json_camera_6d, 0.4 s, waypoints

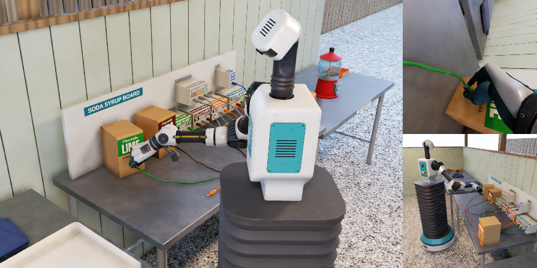R -288 136 1963, -42 49 76, -75 28 -59, 2, tips 16 35 124, 16 59 125, 7 45 62, -10 43 56, -22 42 51. Base. Camera 1053, 1 -90 -44
{"arm": {"position": [-0.288, 0.136, 1.963], "rotation": [0.508, 0.824, -0.249, -0.752, 0.285, -0.594], "gripper": 0.002, "thumb": [0.016, 0.035, 0.124], "index": [0.016, 0.059, 0.125], "middle": [0.007, 0.045, 0.062], "ring": [-0.010, 0.043, 0.056], "little": [-0.022, 0.042, 0.051]}, "base": [0.000, 0.000, 0.000]}

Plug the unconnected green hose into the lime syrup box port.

{"arm": {"position": [-0.289, 0.137, 1.964], "rotation": [0.508, 0.825, -0.247, -0.753, 0.286, -0.593], "gripper": 0.000, "thumb": [0.017, 0.065, 0.111], "index": [0.022, 0.030, 0.111], "middle": [0.007, 0.045, 0.062], "ring": [-0.011, 0.043, 0.056], "little": [-0.022, 0.042, 0.051]}, "base": [0.000, 0.000, 0.000]}
